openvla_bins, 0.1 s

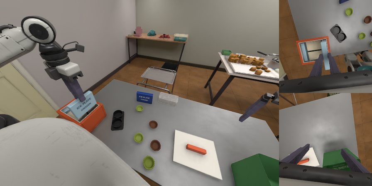R 479 139 351, 0 75 66, 69 48 -54, 128. L -274 21 428, 0 75 66, 89 30 -34, 22. Base. Camera 518, 0 -75 -66

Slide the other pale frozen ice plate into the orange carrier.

128 128 128 128 128 128 255 128 130 130 128 128 128 36 128 128 128
